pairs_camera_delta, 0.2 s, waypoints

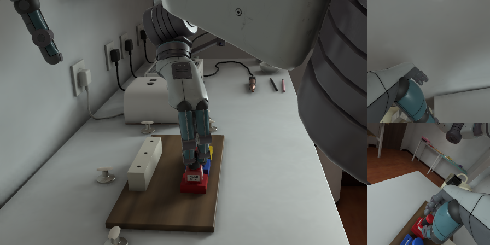R 18 51 774, 6 95 30, 8 30 -95, 26, tips 21 35 153, 34 82 154, 9 81 154. L -239 -82 528, 5 93 35, 97 -12 20, 119, tips 22 14 152, 30 -130 154, 6 -130 154. Camera 408, -4 -93 -35

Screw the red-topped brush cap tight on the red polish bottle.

R: position x=-2 y=-1 z=+0 rotation rx=-0.6 ry=-13.1 rz=-5.0 grip=+3 thumb thumb_x=+0 thumb_y=-1 thumb_z=+0 index index_x=+0 index_y=+1 index_z=+0 middle middle_x=+0 middle_y=+1 middle_z=+0 | L: position x=+0 y=-1 z=+0
